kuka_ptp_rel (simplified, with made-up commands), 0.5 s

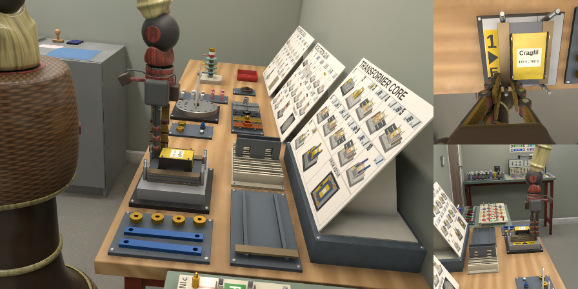R joints 41 23 21 119 -1 16 -15, 359 -291 77, 0 -1 -100, -43 -90 1, 19. Torso joints 303. Base. Camera 113 -1156 498, 39 83 -41, 92 -39 9

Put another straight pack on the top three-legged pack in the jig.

PTP_REL {A1 0.05, A2 0.06, A3 0.02, A4 -0.04, A5 0.03, A6 -0.03, A7 -0.11}
GRIP(34.3)
